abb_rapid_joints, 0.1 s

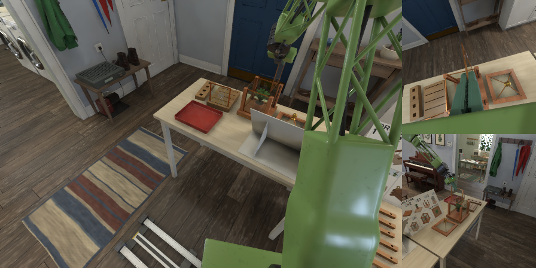R joints -3 31 103 98 -21 102, 975 -30 1129, 66 -31 -69, -43 -90 0, 2. Torso joints 635. Base. Camera 19 209 1556, 68 13 -73, 18 -98 0
MoveAbsJ [-3.4,31.1,103.1,98.4,-20.7,101.9], vmax, fine, tool0;
g_MoveTo 2.1;
Set_torso [634.8];
Set_base [0.0,0.0,0.0];

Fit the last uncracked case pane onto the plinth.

MoveAbsJ [-2.6,30.8,104.3,95.5,-20.0,104.2], vmax, fine, tool0;
g_MoveTo 0.0;
